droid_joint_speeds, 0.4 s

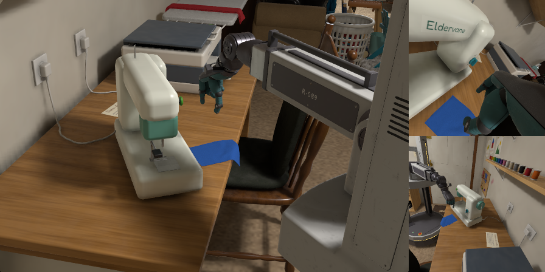R joints 4 90 45 2 -55 -3, 681 -19 168, -2 0 -100, 100 -2 -2, 36, tips 15 10 122, 15 85 123, 6 36 87, -8 31 78, -18 32 70. Torso joints 616. Camera -368 718 738, 73 -50 -47, -55 -83 3

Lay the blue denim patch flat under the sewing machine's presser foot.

[0.10, -0.09, 0.020, 0.44, 0.00, -0.80, 0.61, 0.000, 0.000, 0.000, 0.000, 0.000, 0.000, 0.000, 0.000, 0.000, 0.000, 0.000, 0.000, 0.000, 0.000, 0.000, 0.000]
